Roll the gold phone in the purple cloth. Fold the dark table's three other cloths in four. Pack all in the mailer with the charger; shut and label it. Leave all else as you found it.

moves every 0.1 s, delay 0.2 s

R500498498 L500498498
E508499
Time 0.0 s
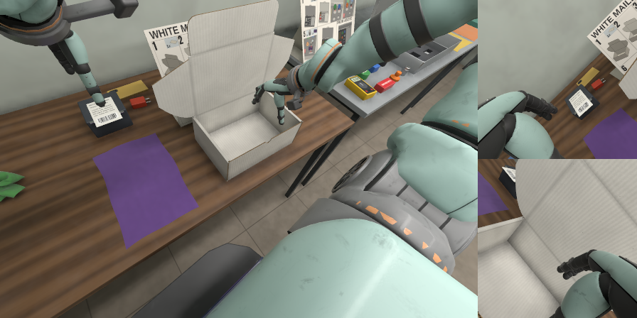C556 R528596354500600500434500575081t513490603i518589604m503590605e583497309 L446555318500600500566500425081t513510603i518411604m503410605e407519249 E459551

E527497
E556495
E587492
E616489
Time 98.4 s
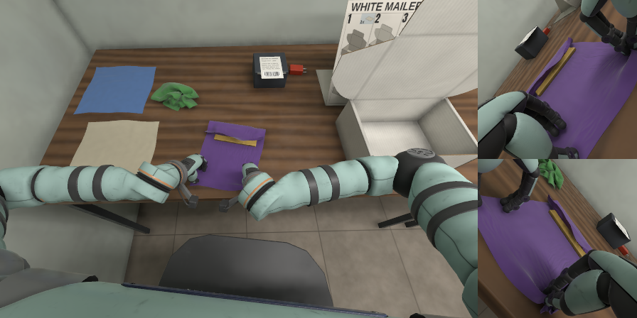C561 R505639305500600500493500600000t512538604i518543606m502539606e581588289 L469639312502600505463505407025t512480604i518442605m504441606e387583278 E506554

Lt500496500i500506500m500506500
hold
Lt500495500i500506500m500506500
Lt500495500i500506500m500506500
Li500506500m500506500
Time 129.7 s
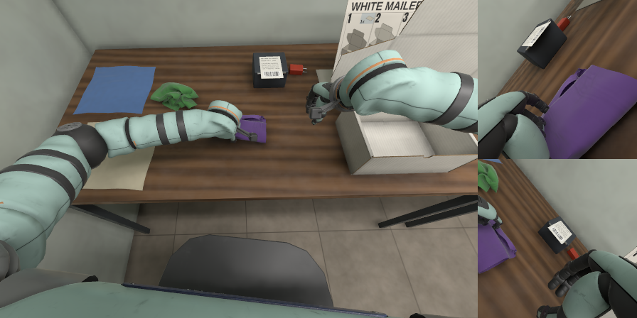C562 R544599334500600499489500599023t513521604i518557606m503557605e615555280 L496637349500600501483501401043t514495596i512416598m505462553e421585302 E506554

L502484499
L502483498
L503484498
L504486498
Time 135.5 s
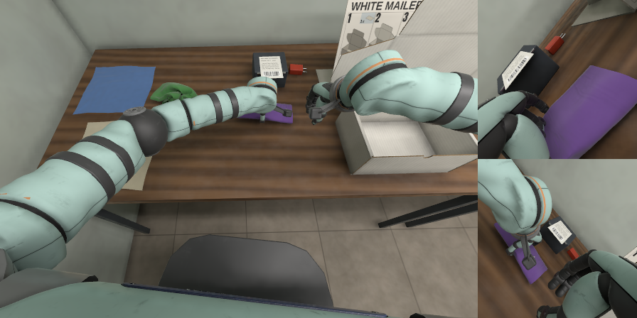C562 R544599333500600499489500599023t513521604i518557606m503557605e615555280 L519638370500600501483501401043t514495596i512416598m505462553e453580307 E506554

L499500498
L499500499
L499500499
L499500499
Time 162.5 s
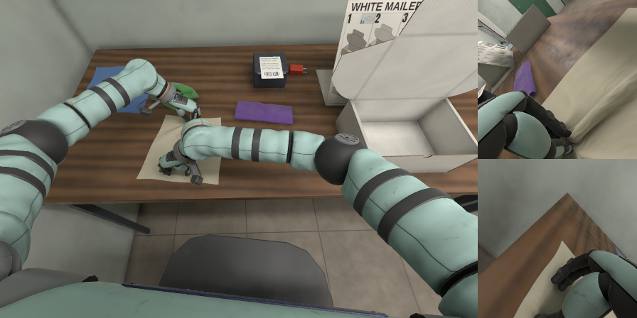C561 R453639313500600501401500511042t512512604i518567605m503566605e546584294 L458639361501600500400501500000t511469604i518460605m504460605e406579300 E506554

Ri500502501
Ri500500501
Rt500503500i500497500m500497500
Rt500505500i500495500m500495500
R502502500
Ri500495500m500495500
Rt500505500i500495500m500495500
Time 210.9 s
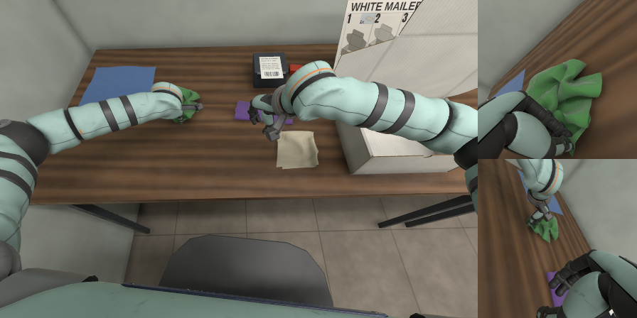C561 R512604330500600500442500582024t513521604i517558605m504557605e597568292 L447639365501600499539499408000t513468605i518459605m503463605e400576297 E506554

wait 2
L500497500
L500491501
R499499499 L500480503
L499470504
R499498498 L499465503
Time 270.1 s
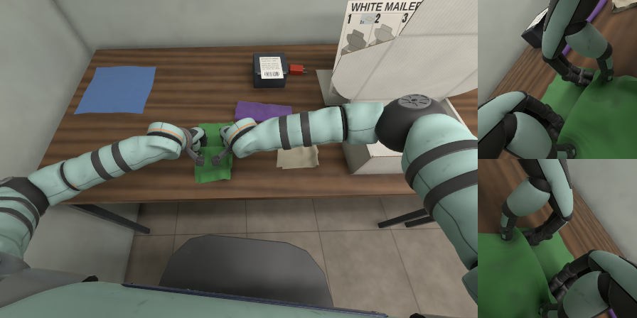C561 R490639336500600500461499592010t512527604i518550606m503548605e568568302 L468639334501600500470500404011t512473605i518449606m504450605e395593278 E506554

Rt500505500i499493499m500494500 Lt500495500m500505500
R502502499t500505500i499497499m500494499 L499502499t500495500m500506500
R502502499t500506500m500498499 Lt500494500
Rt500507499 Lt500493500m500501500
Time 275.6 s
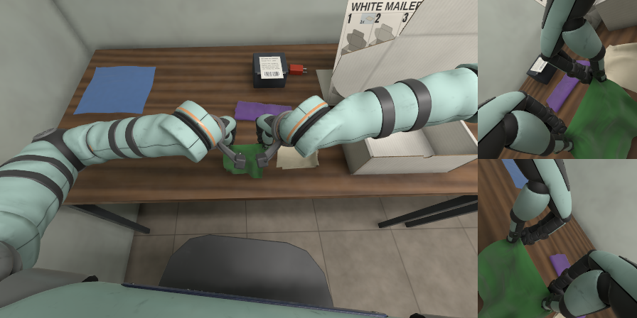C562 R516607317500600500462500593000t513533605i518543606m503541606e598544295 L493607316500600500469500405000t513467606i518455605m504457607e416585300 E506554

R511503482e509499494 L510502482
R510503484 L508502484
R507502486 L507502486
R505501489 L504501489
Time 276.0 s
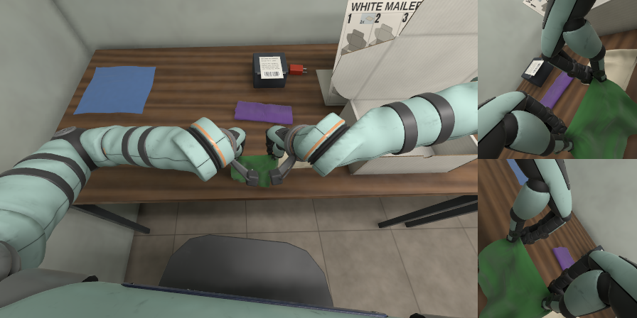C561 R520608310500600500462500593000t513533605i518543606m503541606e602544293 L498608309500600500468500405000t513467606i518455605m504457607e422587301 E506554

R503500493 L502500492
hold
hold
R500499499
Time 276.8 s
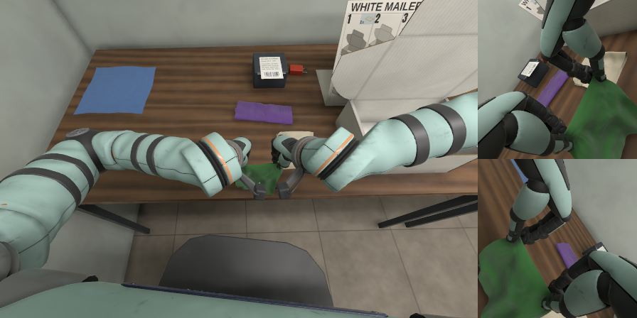C561 R522609306500600500462500593000t513533605i518543606m503541606e603545292 L500609305500600500468500405000t513467606i518456605m504457607e424588301 E506554

hold
hold
hold
hold
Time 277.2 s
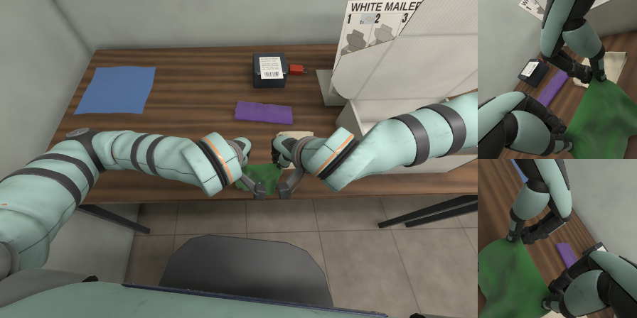C561 R522609306500600500462500593000t513533605i518543606m503541606e603545292 L500609305500600500468500405000t513467606i518456605m504457607e424588301 E506554

hold
hold
R500500501500501500500 L499500501
R500502504 L499501504
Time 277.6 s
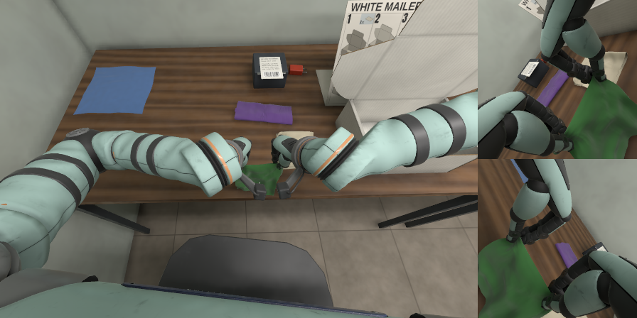C561 R522609306500600500462500593000t513533605i518543606m503541606e603545292 L500609305500600500468500405000t513467606i518456605m504457607e424588301 E506554

R500505509 L499503509
R499508512 L499506512
R499509514 L499508514
R499509514 L499509514
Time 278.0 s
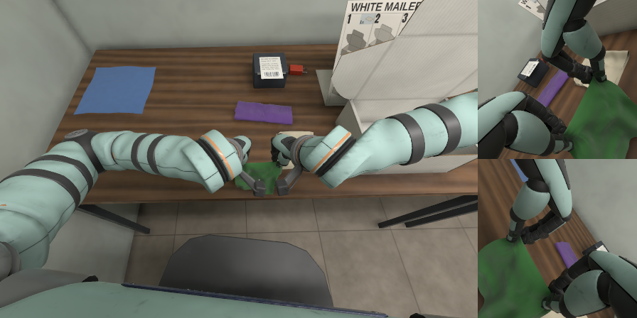C561 R522611309500600499463501593000t513533605i518543606m503541606e603547292 L500611309500600500468500405000t513467606i518456605m504457607e422589300 E506554

R499510514 L499510513
R500511514 L499510513
R500512513 L498511514
R500512513 L499511513
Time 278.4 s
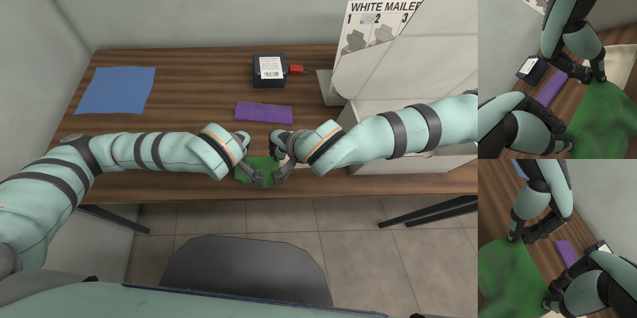C561 R522616316500600499463501593000t513533605i518543606m503541606e602550292 L500616315500600500468500405000t513467606i518456605m503457607e420590299 E506554

R500512513 L499512513
R500511513 L499512513
R500511513 L499511513
R500512514 L499511513
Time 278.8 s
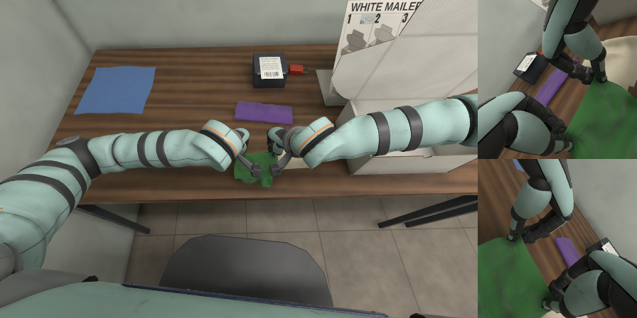C561 R522622322500600499463501593000t513533605i518543606m503541606e601554293 L500622321500600500468500405000t513467606i518456605m503457607e418590298 E506554

R500511514 L499511514
R500511514e493505504 L499511514
R500511514 L498511514
R500511514 L498510514
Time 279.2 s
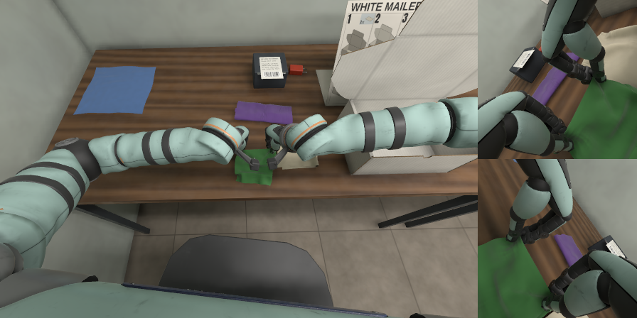C561 R522627328500600499463501593000t513533605i518543606m503541606e599557294 L500627327500600500468500405000t513467606i518456605m503457607e418591297 E506554

R500510514 L499510514
R500510514 L499510514
R500510513 L499509514
R500509513 L499508513
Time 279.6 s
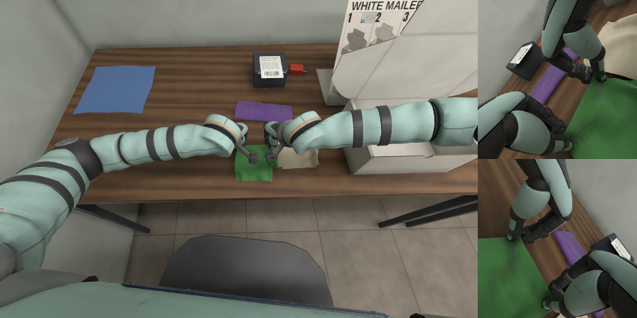C562 R522632334500600499463501593000t513533605i518543606m503541606e596559294 L499632333500600500468500405000t513467606i518456605m503457607e418591297 E506554

R500506510 L499505510
R500503506 L499503506
R501500503
L499499500500500501500
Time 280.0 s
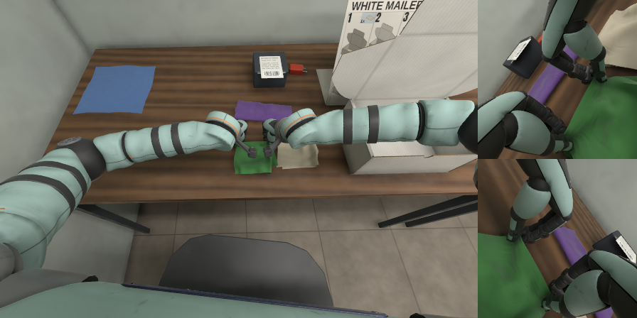C562 R521637339500600499463501593000t513533605i518543606m503541606e594561295 L499636339500600500468500405000t513467606i518456605m503457607e419591297 E506554

hold
hold
R500499501t505535479i497475486 L500498501t505461477i498522488m501515491
R500499503t503526487i498483492m501494495 L499498503t503472485i499514492m501508494
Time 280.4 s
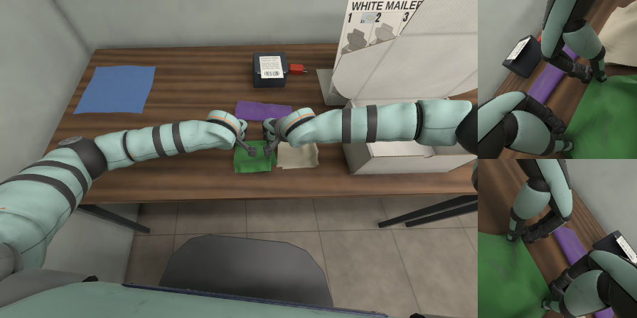C562 R521637340500600499463500593000t513533605i518543606m503541606e594561295 L499636339499600500468499405000t513467606i518456605m503457607e419590298 E506554

R501498504t501505496i500502499m500507498 L499498504t501493495i500499498m500494498
R500498504t499490499i499510499m500516499 L499498504t500510499i500488500m499485500
R500498504t499486500i499513499m500516500 L499498504t500513499i502487500m499487499
R500498504t499484501i499515499m500514501 L500498504t499516500i501487501m499489500
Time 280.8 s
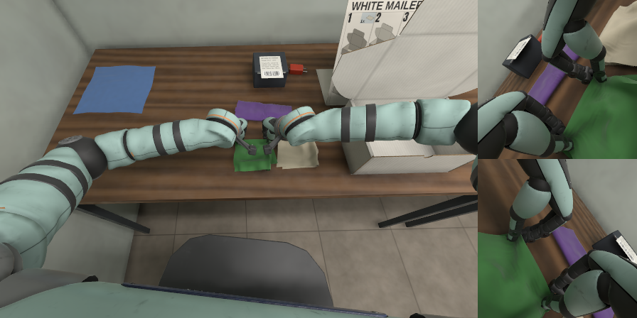C562 R521637341500600499463500593000t514534604i518546606m504544605e594561295 L499636341499600500468499405000t513466604i517453604m504454605e420590298 E506554

R500498504t500492501i500508500m500506501 L500498503t499508500i500495500m500496499
R499498504t500498500i500503500m500501500 L500498503t500502500m500499500
R499498503i500499500 L500498504i500501500
R500498503t500501500 L500498504
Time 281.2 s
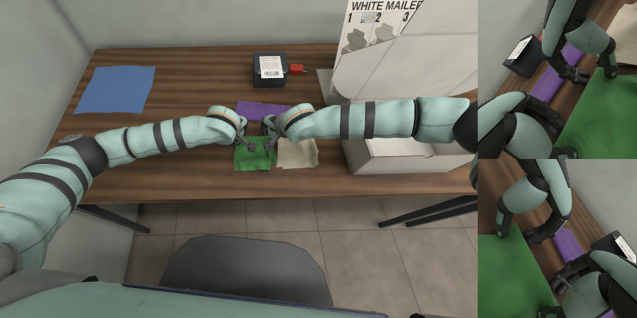C562 R522636344500600499463500593027t513520604i517559605m504559605e593561296 L499636343499600500468499405026t513480604i518441605m503442605e420589299 E506554

Rm500499500
hold
hold
hold
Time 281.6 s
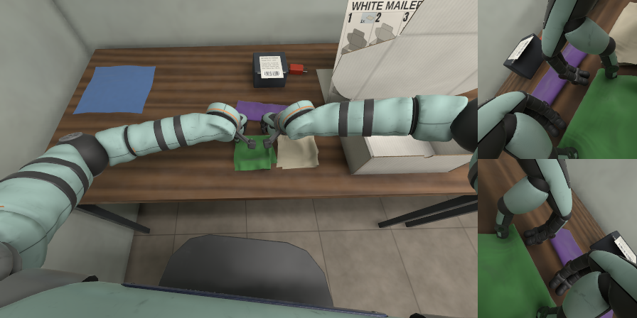C562 R521636345500600500463500593025t513521604i517558605m504558605e592561296 L499636344499600500468499405024t513479604i518442605m503442605e420589299 E506554

hold
R499499499
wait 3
R500495499 L500494500
R500490500 L500490500
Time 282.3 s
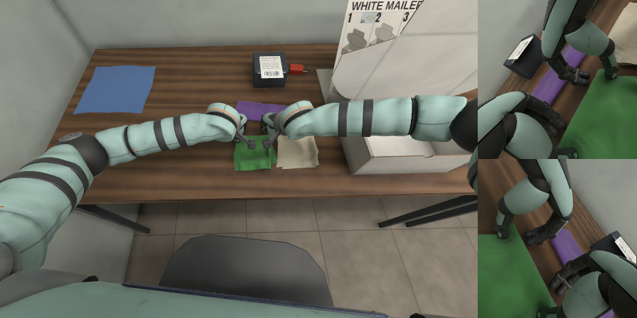C562 R521636345500600500463500593024t513521604i517558605m504558605e592561296 L499636344499600500468499405024t513479604i518442605m503442605e420589299 E506554

R500484502e499487503 L500484501e499490505
R499480502 L499480502
R499482501 L500482502
R500488501 L500488501
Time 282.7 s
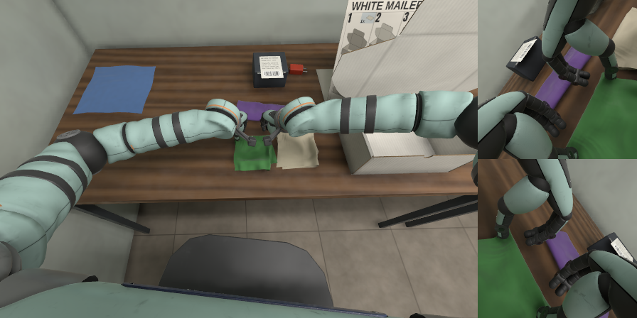C562 R521632346500600500463500593024t513521604i517558605m504558605e592556297 L499631345499600500468500405024t513479604i518442605m503442605e420586301 E506554

R500493500
hold
L500498499
hold
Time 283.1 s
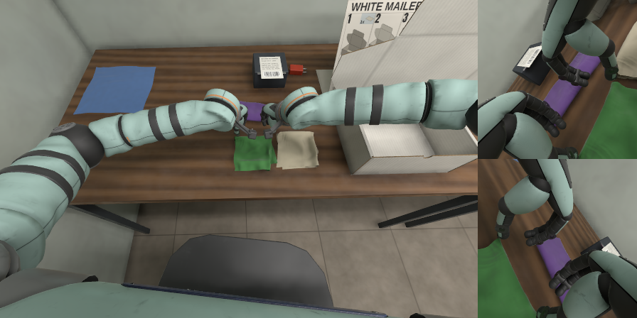C562 R521628346500600500463500593024t513521604i517558605m504558605e593554297 L499628346499600500468499405024t513479604i518442605m503442605e420585302 E506554

R500498499t500497500i500503500m500503500 L499498499t500504500i500497500m500496500
R500495498t500492500i500508500m500508500 L496494500500501500500t500509500i500491500m500491500
R500490497501498499500 L491489502t500515500i500486500m500486500
R499482495501496499500 L483482504501502499500t500518500i500483500m500483500
R497477492500495500500 L476478506501504499500t500519500i500482500m500482500
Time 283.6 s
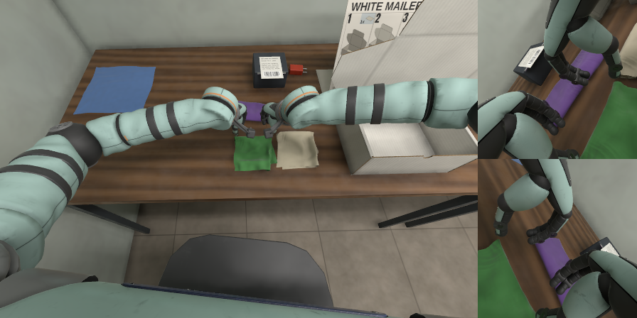C562 R521626346500600500462500593036t513515604i517564605m504564605e593553297 L497625346499600500467499405039t513486604i518434605m503434605e418583302 E506554

R497479491500494500500 L470482508500505500500t500518499i500483499m500481500
R497485491500493500500 L467489510500505501500t500513499
R496489491500492500500 L465494511501505502500i500493499
R495491490500491500500 L464498512502505503500
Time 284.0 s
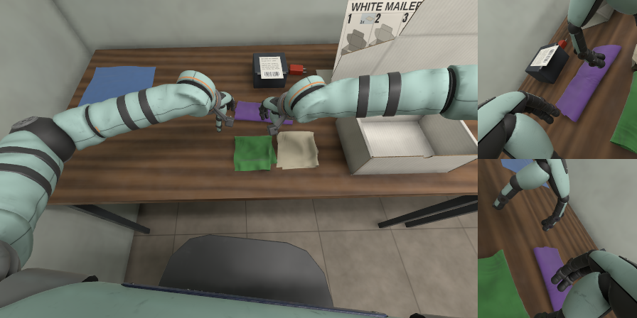C562 R520618343501600501454500589040t513513604i517566605m504566605e596547296 L484619350500600501461500408081t513508604i518414605m503413606e406577300 E506554

R494492489500492500500 L463500512502505503500
R493493488499492500500 L462500512501505502500
R493494489499491500500 L461500512502505502500
R493494489500491500500 L460501512502505503500
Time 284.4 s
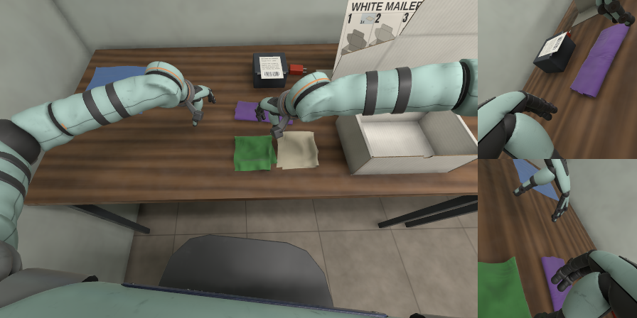C562 R517615338501600500443500582040t513513604i517566605m504566605e596545296 L468619356496600503454501411081t513510603i518410604m503410605e396572294 E506554

R492494488500492500500e497493502 L460501513502505503500
R491495488500492500500 L459501514502505503500
R491495488500492500500 L459501514502505503500
R491495488500492500500 L460501514501506503500
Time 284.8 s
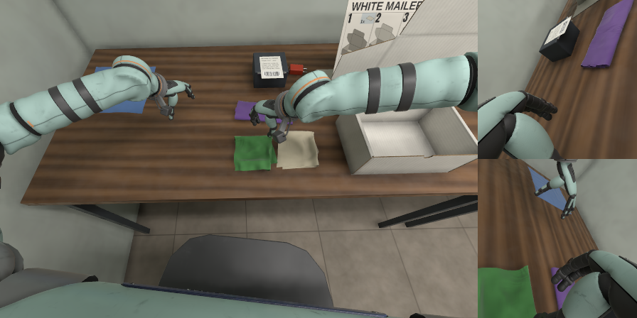C562 R514613334501600501432500574040t513513604i517566605m504566605e596542296 L450619362492599507447501415081t513510603i518411604m503410605e388568289 E506554

R491496488500491500500 L461502514501506503500
R491497488500491500500 L462503514502505503500
R491497488500492501500 L463503514502505503500
R491497488499492501500 L464503514502505503500
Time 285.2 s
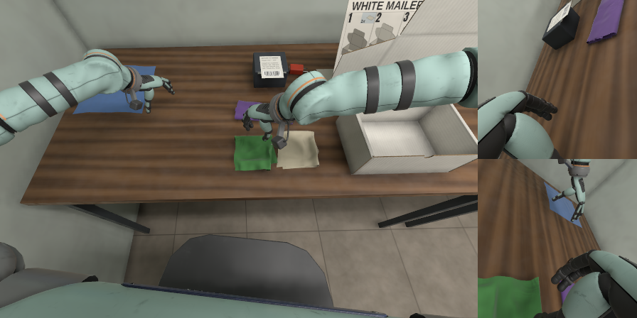C562 R510612329501600501423500564040t513513604i517566605m504566605e594541297 L432621369489599509440501420081t513510603i518411604m503410605e384564285 E506554

R491498489499491500500 L466503514502505503500
R491499489500492500500 L467505515502505503500
R492499490500493500500 L469510515502504503500
R492498490500494500500 L471514515502503502500
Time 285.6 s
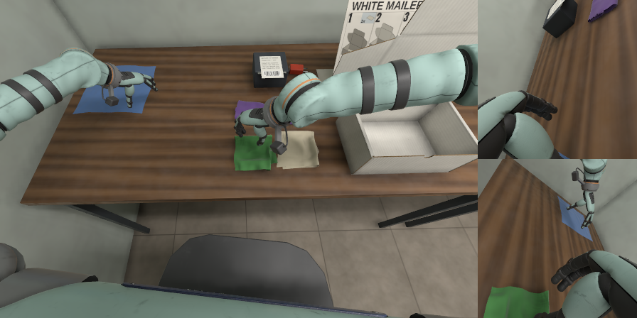C562 R505611324501600500416500554040t513513604i517566605m504566605e592540298 L416624376486598513434500425081t513510603i518411604m503410605e385566286 E506554

R492498490500494500500 L474519515
R493499491500495500500 L478521513501502502500
R495499494500496500500 L484516509
R497498496 L491509505501501501500
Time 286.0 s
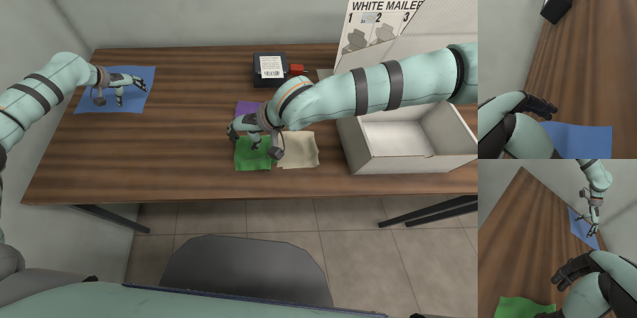C562 R502611320501600500411501546040t513513604i517566605m504566605e590540299 L403632383485598515431500428081t513510603i518411604m503410605e392572290 E506554

R499498497 L497503502
hold
hold
L501498498
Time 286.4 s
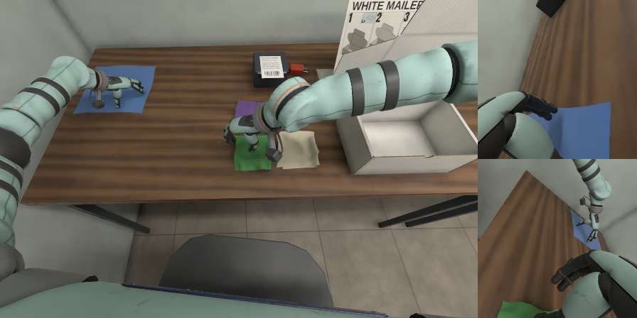C562 R500611320501600500411501545040t513513604i517566605m504566605e589540299 L401635385485598515430501428081t513510603i518411604m503410605e395574292 E506554

hold
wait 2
L502497498
hold
hold
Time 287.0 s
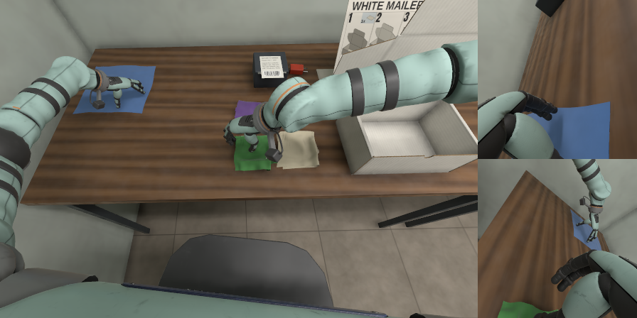C562 R500611320501600500411501545040t513513604i517566605m504566605e589540299 L401635385485598515430500428081t513510603i518411604m503410605e395574292 E506554

hold
L500499500
L498501501
L497503501501500500500
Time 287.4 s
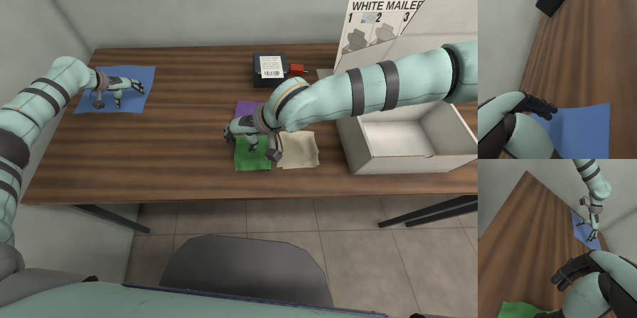C562 R500611320501600500411501545040t513513604i517566605m504566605e589540299 L401635385485598515430500428081t513510603i518411604m503410605e395574293 E506554

L497504501
L498505501
L499502500
L501500499
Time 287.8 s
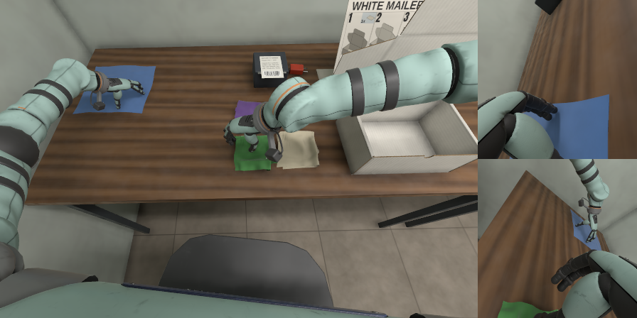C562 R500611320501600500411501545040t513513604i517566605m504566605e589540299 L399638386485598516430501428081t513510603i518411604m503410605e398576294 E506554

L501501498
L501502498
L501501498
L501500498500500500500
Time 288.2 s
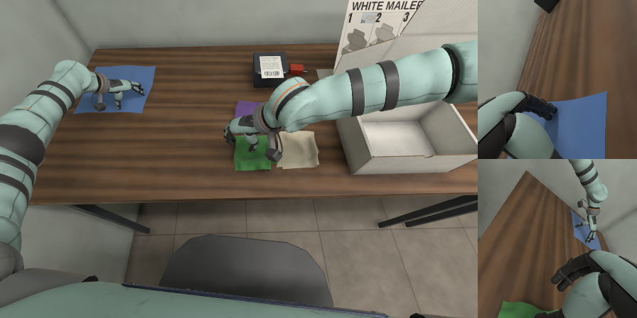C562 R500611320501600500411501545040t513513604i517566605m504566605e589540300 L399639386485597516430501428081t512511603i518410604m503410605e399576295 E506554

hold
L500501498i501501500
Lt502499500
hold
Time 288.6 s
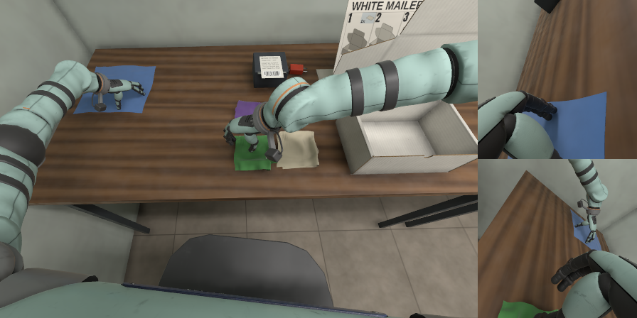C562 R500611320501600500411501545040t513513604i517566605m504566605e589540300 L399639386485598517430502428081t512511603i518410604m503410605e399576295 E506554

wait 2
Li500502501
hold
Li500503501
Lt503498501
Lt503498500
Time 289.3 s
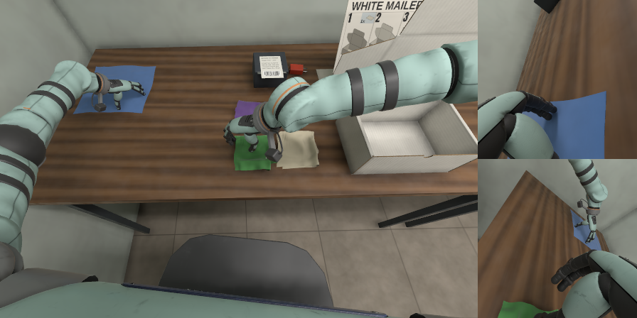C562 R500611320501600500411501545040t513513604i517566605m504566605e589540300 L399639386485597517430502428081t512511603i518410604m503410605e399576295 E506554

Li501503501
L502500497t503497501
L503501496t503496501i501503501
L504501495t503496501i501504501
L506501493t503495501i501505501
L508502491t504496501i501505501
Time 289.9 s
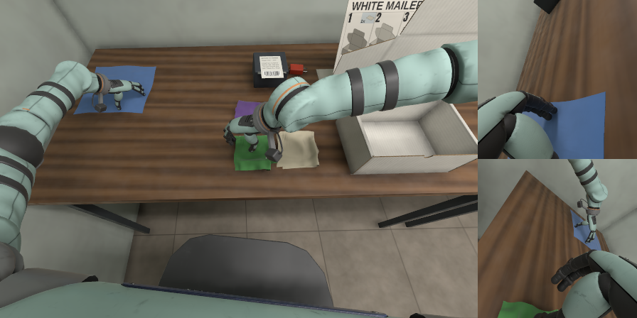C562 R500611320501600500411501545040t513513604i517566605m504566605e589540300 L400639386485597517430501428081t512510603i518412604m503410605e397576294 E506554

L510503489t504498500i501505501
L513504487i501507502
L514504485t504498501
L514505485t504498501i501507502
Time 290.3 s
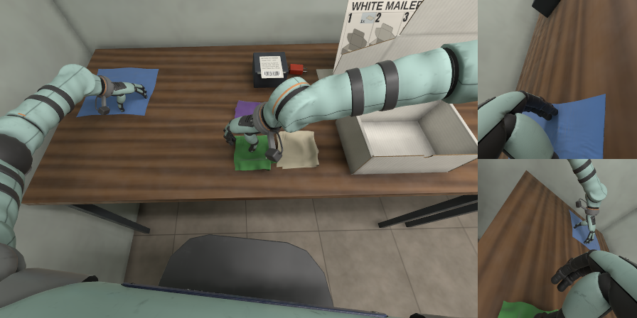C562 R500611320501600500411501545040t513513604i517566605m504566605e589540300 L404639382485597517430502428081t512507603i517415605m503410605e393577290 E506554

L514505485t504498501i502508502
L514506485499500500500t505498500
L514506485
L514506484i503506501
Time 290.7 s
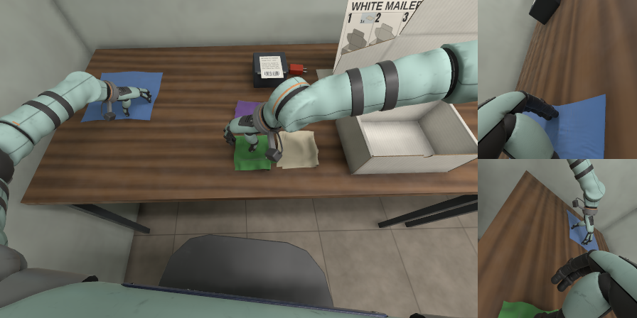C561 R500611320501600500411501545040t513513604i517566605m504566605e589540300 L410639377485597518431502428081t513508603i516418606m503410605e388576285 E506554

L515507484
L515507484t504500500i504506501
L515507484
L514507484t505500500
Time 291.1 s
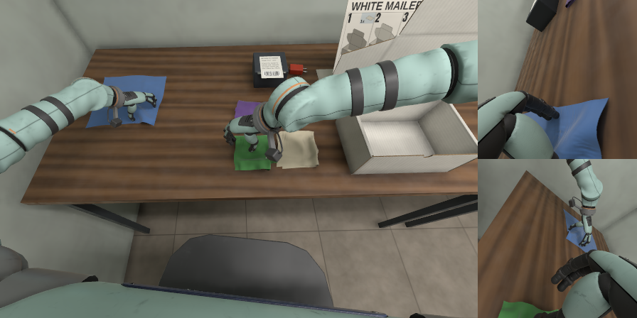C561 R500611320501600500411501545040t513513604i517566605m504566605e589540300 L416639371485597518431503428079t513507603i516419606m503410605e384574282 E506554

L514507484i504506501
L515507484i504506501
L515507484
L514507484i505506502
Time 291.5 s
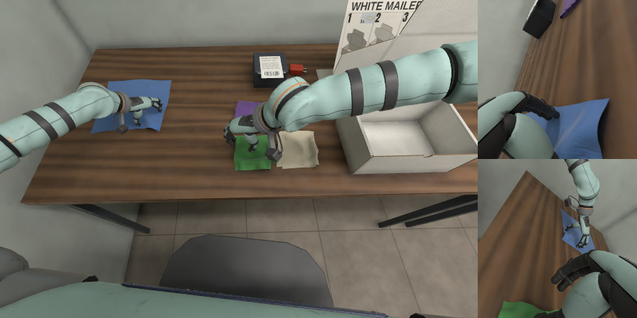C561 R500611320501600500411501545040t513513604i517566605m504566605e589540300 L422639366486597518431503428079t513507603i516420606m503410605e382574280 E506554

L514507484
L515507483i505506501
L515507483i504505501
L514507484i504504500
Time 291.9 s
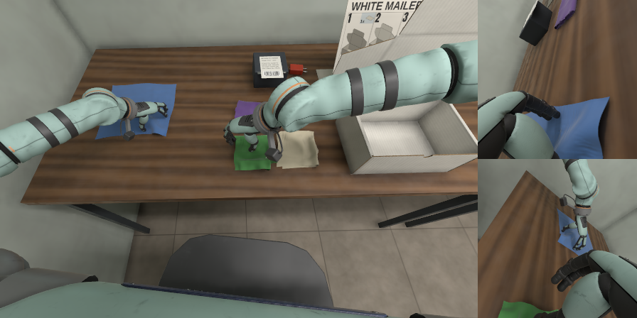C561 R500611320501600500411501545040t513513604i517566605m504566605e589540300 L428639360486597518431503428079t514507603i518420607m503410605e381574277 E506554

L514507484t503499500
L515507484i504503500
L515507484
L515507484i503505501
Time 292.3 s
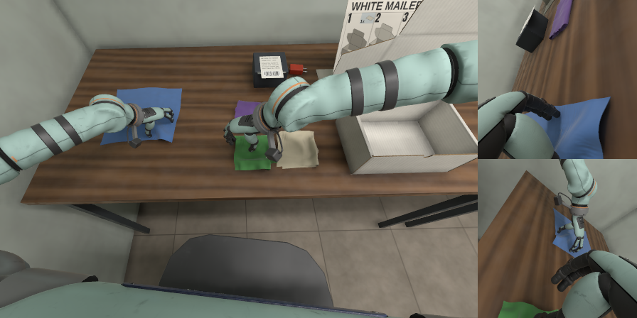C561 R500611320501600500411501545040t513513604i517566605m504566605e589540300 L434639355486597518431503428080t514507603i518419606m503410605e381576275 E506554

L515507484t503500500i503505501
L514506484
L514506484i502507502
L515506484i502508502
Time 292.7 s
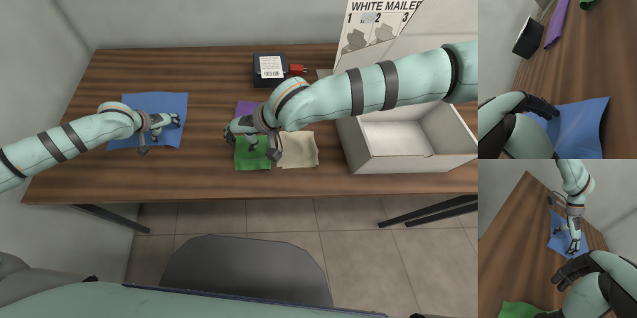C561 R500611320501600500411501545040t513513604i517566605m504566605e589540300 L440639349486597518431503428080t513507602i518418606m503410605e381578274 E506554

L515507484
L514507484i503507501
L514507484
L515507484i503506501
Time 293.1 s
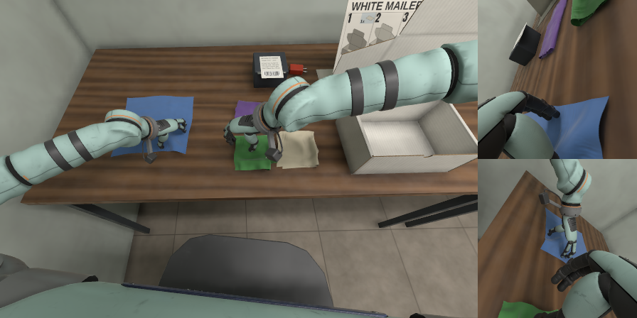C561 R500611320501600500411501545040t513513604i517566605m504566605e589540300 L446639344486597518431503428080t513507602i517419606m503410605e382582272 E506554

L515506484
L514506484i504505501
L514506485
L514506485
